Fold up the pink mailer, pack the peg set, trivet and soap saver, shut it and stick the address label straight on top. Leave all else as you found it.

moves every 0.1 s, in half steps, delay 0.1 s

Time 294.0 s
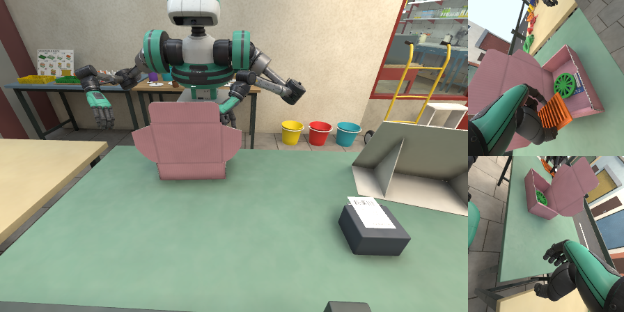C532 R359595472487598484578500437052t515514624i521581625m504581625r487581622l472583609e347570572 L487590441509595471595501532033t515486624i515420625m506455562r490457556l478458551e571570511

L386518481500536502500
L388518481500536502500
L396516482500532500500
L433510489498520500500
L472504496498508502500
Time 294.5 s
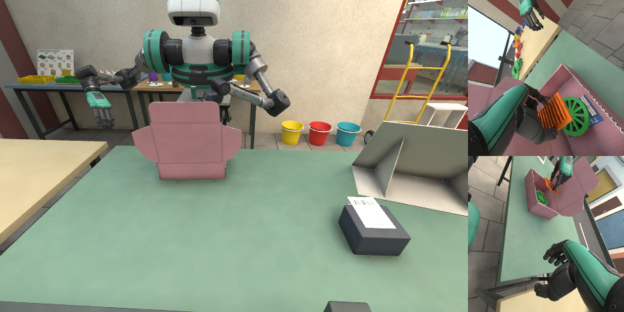C532 R359596472487598484578500437052t515514624i521581625m504581625r487581622l472583609e347570572 L459595436501595470600500502033t515486624i515420625m506455562r490457556l478458551e550578493

hold
hold
hold
hold
L506524504
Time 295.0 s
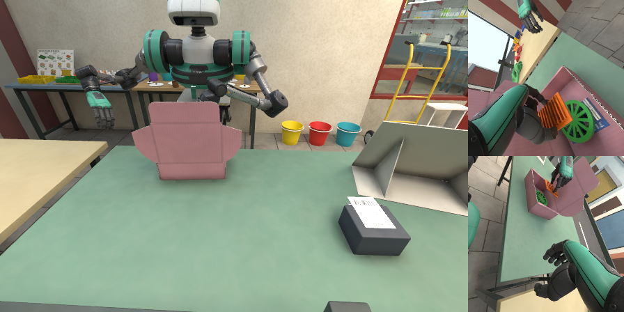C532 R359595472487598484578500437052t515514624i521581625m504581625r487581622l472583609e347570572 L458595436499595469600501501033t515486624i515420625m506455562r490457556l478458551e547579492

L511548507
L509564507
L502562504
L500556502
L500544502
